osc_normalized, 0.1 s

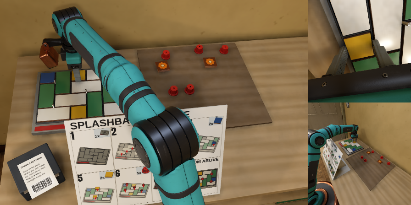R 889 215 38, -9 2 -100, -98 17 9, 52. Base. Camera 111 231 884, 54 -24 -81, -32 -95 6

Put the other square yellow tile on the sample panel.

[0.000, 0.000, 0.000, 0.000, 0.000, 0.000, -0.17, 0.000, 0.000, 0.000]
